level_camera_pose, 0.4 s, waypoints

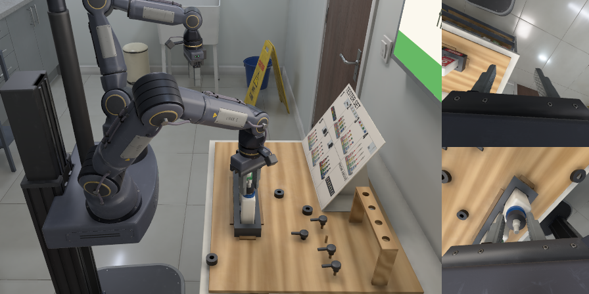R 80 744 958, 0 100 0, -78 0 -63, 38. L -101 613 1444, 0 100 0, -31 0 95, 67. Base. Camera 907, 0 53 85, 100 0 0
R520686489500600500422500437038 L475653611500600500469500595067 B500500500

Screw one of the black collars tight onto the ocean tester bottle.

R520686489500600500421500439019
